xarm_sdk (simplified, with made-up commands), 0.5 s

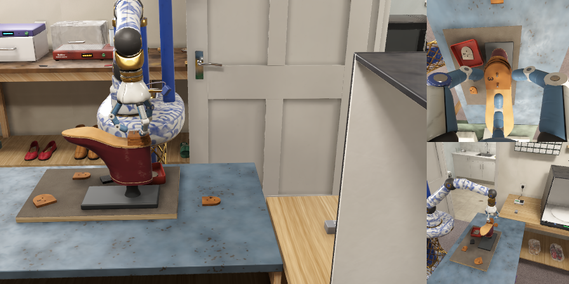R 606 80 238, -4 3 -100, 83 -55 -5, 53, tips 0 -36 137, 30 17 136, -28 18 135. Base. Camera 1903 213 721, -93 6 -37, 6 100 0
arm.set_servo_cartesian([606.1, 80.2, 237.6, -177.3, -0.5, 56.5])
arm.set_gripper_position(318)
arm.move_thumb(0.0, -35.6, 137.0)
arm.move_index(29.8, 17.3, 135.6)
arm.move_middle(-28.4, 18.2, 134.9)
base.move(0.0, 0.0, 0.0)

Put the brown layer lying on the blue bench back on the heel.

arm.set_servo_cartesian([611.6, 164.3, 244.3, -177.8, -0.3, 56.7])
arm.set_gripper_position(325)
arm.move_thumb(0.0, -35.8, 136.9)
arm.move_index(30.6, 17.8, 136.1)
arm.move_middle(-29.4, 18.1, 135.9)
base.move(0.0, 0.1, 0.0)
